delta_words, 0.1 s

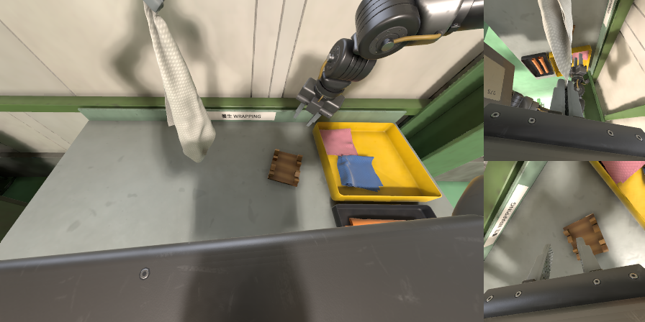R 206 380 407, -11 97 21, 83 21 -52, 40. L -126 70 322, 62 78 3, 30 -27 92, 2. Base. Head -5 58. Camera 602, 0 85 53, 100 0 0

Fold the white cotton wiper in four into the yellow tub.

R left 5 up 4 away 1 tipaway 5 ccw 6 tipleft 2 L left 3 down 3 near 1 tipaway 5 cw 7 tipleft 3 close 2 E500500
